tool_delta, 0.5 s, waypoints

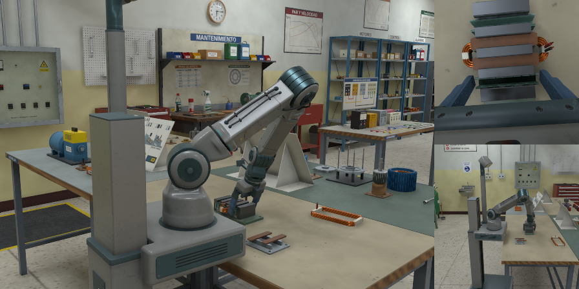R 99 511 1544, -26 92 29, 75 0 66, 110. Base. Camera 1412, 0 17 98, 100 -1 0

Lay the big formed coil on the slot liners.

R508501481501500500501 B500500500
